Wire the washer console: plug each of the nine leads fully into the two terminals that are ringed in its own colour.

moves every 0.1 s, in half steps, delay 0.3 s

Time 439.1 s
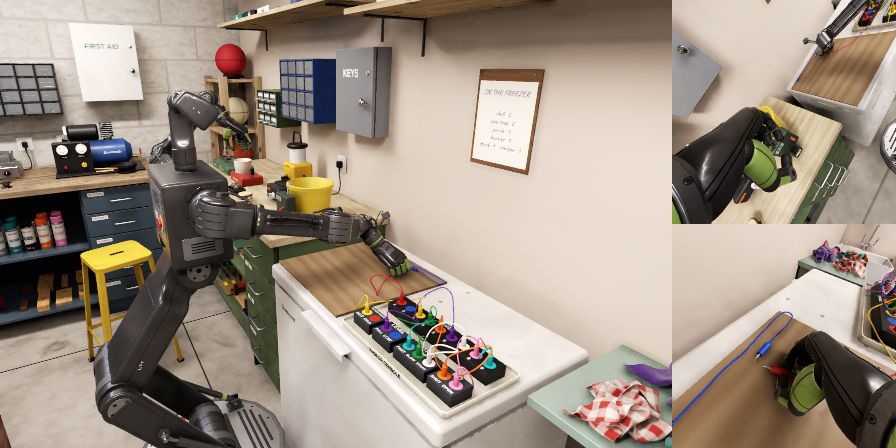C520 R558667594531591529568500427001t518534606i519556608m507543573r490540566l479539559e502603529 L406576666500600502400500499011t518472606i517434608m506457574r490460566l479461559e333583664

R496450483496494502500m500500497r500500497e514466475
R491440458489486506500i501492496m500500497r500500497l500500498e523454449
R488440437484476513500t500507496m500500497r500500497l500500498e527452426
R486448427481472513500e522454419
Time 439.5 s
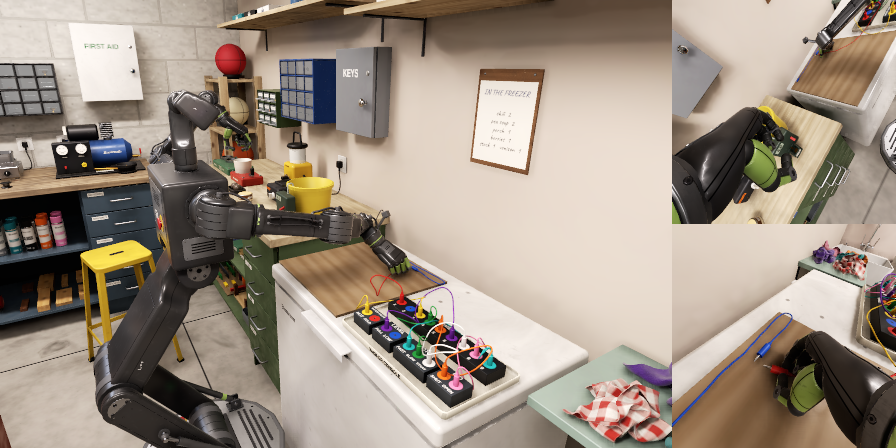C520 R558665594530591529569500428000t518535606i519556608m507544569r490540562l479539556e502601528 L406576666500600502400500499011t518472606i517434608m506457574r490460566l479461559e332583664

R485454426481470513500m500500497r500501498l500501498
R483456427480470514500
R483456427480470514500
R483456427481472513500m500501499r499501499l500501499
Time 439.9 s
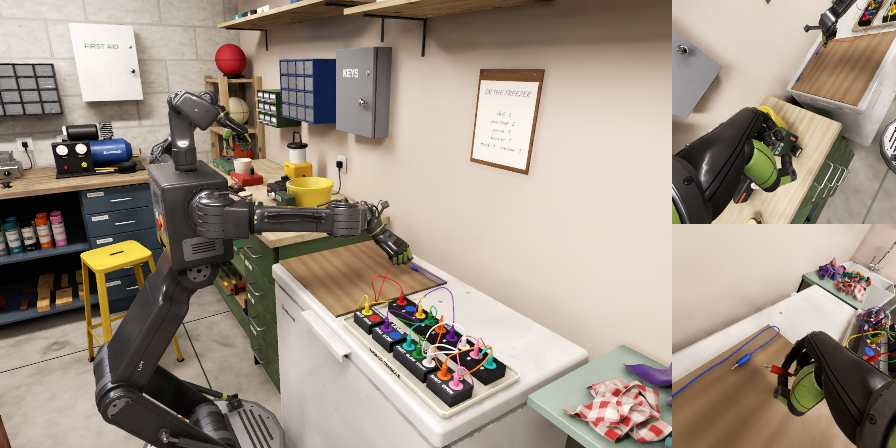C520 R556653582520595523579498439000t518535606i519556608m507544566r491540558l479540553e507591513 L406576666500600502400500499011t518472606i517434608m506457574r490460566l479461559e333584664

R483458427480472511500
R482458429478470510500
R482458429478470507500r500502499e489466440
R482458429478472504500
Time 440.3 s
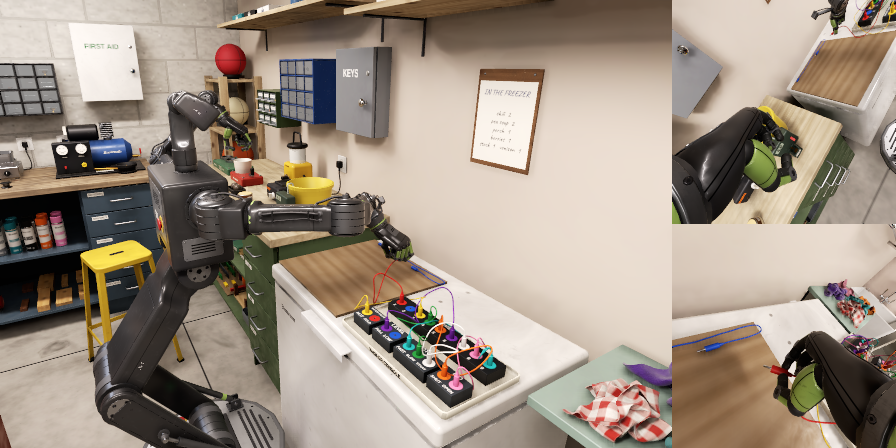C520 R551644566507599511591498459000t518535606i519556608m507544563r490541557l479541552e508584496 L406576666500600502400500499011t518472606i517434608m506457574r490460566l479461559e333584664

R482462429478472504500
R480474425476470506500
R480480422476470503500
R479488421479470500500
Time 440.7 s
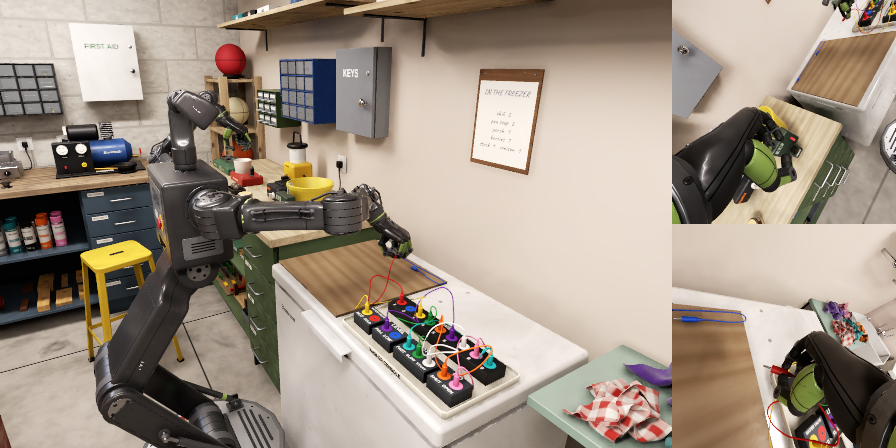C520 R548635550501600495598498480001t518535606i519556608m507545563r490542556l478541551e506577482 L406576666500600502400500499011t518472606i517434608m506457574r490460566l479461559e332583663

R477496419477472499500
R477500419477472496500
R477500419477470496500
R476500418477470496500
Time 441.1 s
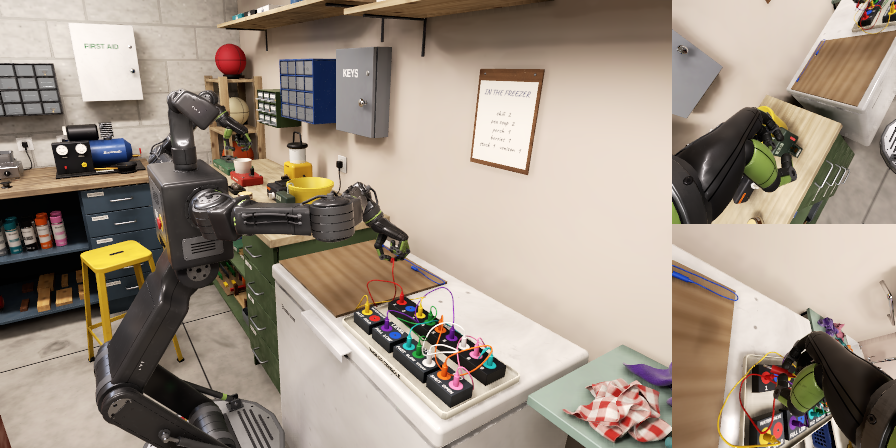C520 R543631533502598478600498503001t518535606i519556608m507545563r490543556l478541551e500575467 L406576666500600502400500499011t518472606i517434608m506457574r490460566l479461559e332583663

R474502420478472494500
R476508427478472492500
R478520434478472492500
R483544446481474494500
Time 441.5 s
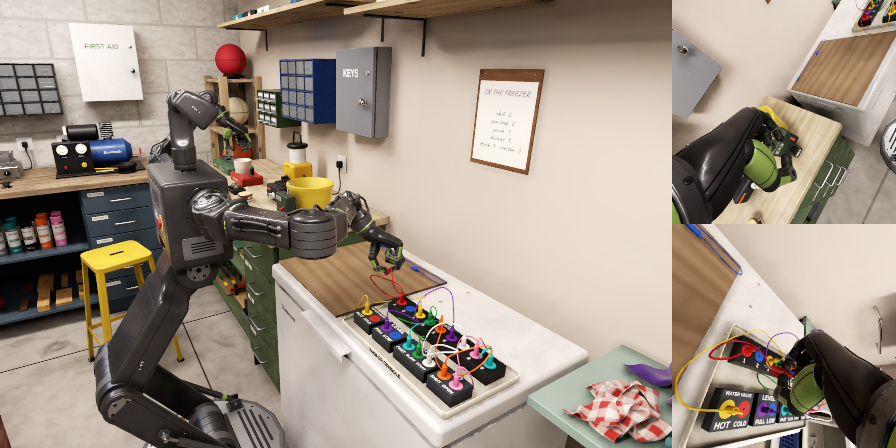C520 R539631515512592463597498526001t518535606i519556608m507545563r490543556l478541551e491579451 L406576666500600502400500499011t518472606i517434608m506457574r490460566l479461559e332583663

R487562460485478495500
R491562474490488496500
R495550485497496497500
R498532493
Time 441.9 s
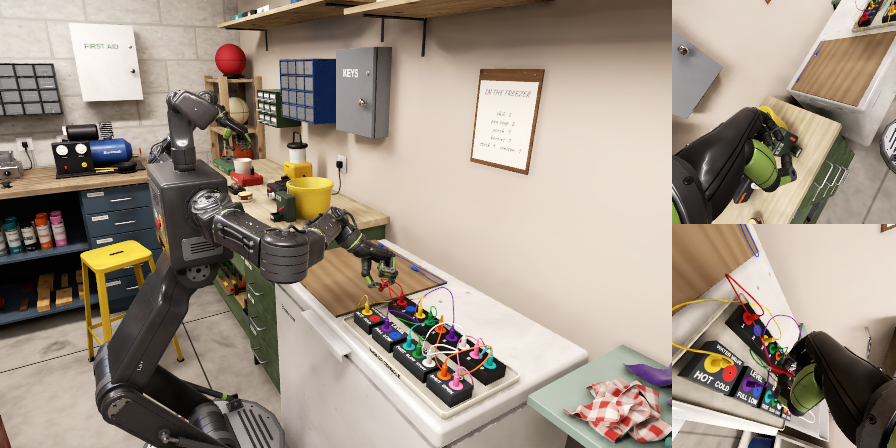C520 R535636500526585453589498546001t518535606i519556608m507545563r490543556l478541551e478585438 L406576666500600502400500499011t518472606i517434608m506457574r490460566l479461559e332583663

R498516496500500500500
R500506497
hold
hold
